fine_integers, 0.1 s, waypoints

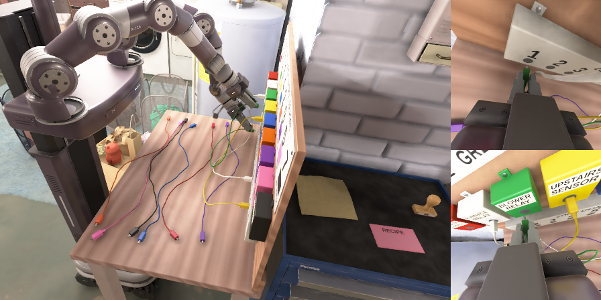R 559 216 254, 71 18 -68, 0 -97 -25, 13. L 557 291 87, 71 -18 -68, -1 -97 25, 13. Base. Camera 566 -735 769, -8 77 -63, 98 17 8
55867,21649,25367,-26826,1407,-11144,1341,55719,29126,8675,26811,1309,11136,1326,0,0,0

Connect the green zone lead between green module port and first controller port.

56446,21625,25277,-26793,1527,-11179,37,56149,29050,8731,26812,1310,11133,24,86,7,-5
